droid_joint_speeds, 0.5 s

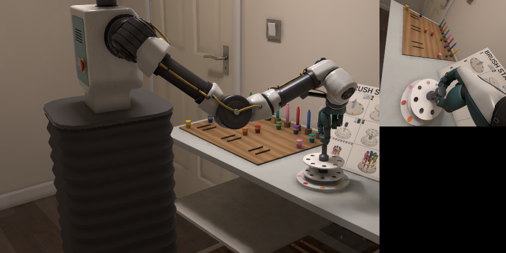R joints 43 23 69 52 -96 -59, 575 -322 152, 0 0 -100, 52 86 0, 24, tips 14 26 124, 24 65 126, 7 66 125, -10 40 66, -21 39 59. Torso joints 402. Base. Camera -415 -1450 691, 40 86 -32, 90 -43 -3

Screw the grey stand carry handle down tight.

[-0.46, -0.29, 0.70, -1.29, 0.43, 1.95, 0.92, 0.003, 0.025, -0.009, -0.003, -0.015, -0.007, -0.001, -0.016, -0.006, 0.000, 0.000, -0.009, 0.003, -0.002, -0.009, 0.000, 0.000, 0.000, 0.000]
